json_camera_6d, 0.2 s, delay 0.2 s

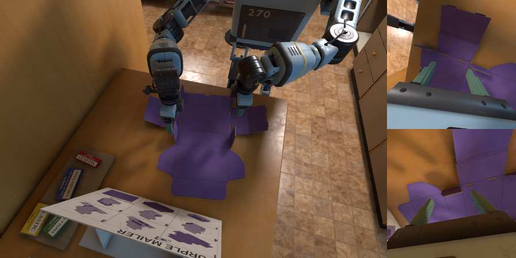R -80 -32 846, 0 57 82, 14 -81 56, 89. L 175 -96 854, 1 37 93, -5 93 -37, 74. Base. Camera 1544, 1 -57 -82
{"right": {"position": [-0.080, -0.032, 0.846], "rotation": [-0.990, -0.115, 0.081, 0.141, -0.813, 0.565], "gripper": 0.089}, "left": {"position": [0.175, -0.096, 0.854], "rotation": [0.999, 0.041, -0.024, -0.047, 0.930, -0.365], "gripper": 0.074}, "base": [0.000, 0.000, 0.000]}

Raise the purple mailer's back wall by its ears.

{"right": {"position": [-0.077, -0.023, 0.853], "rotation": [-0.995, -0.080, 0.057, 0.098, -0.817, 0.568], "gripper": 0.089}, "left": {"position": [0.170, -0.094, 0.858], "rotation": [0.994, 0.095, -0.052, -0.107, 0.925, -0.364], "gripper": 0.074}, "base": [0.000, 0.000, 0.000]}
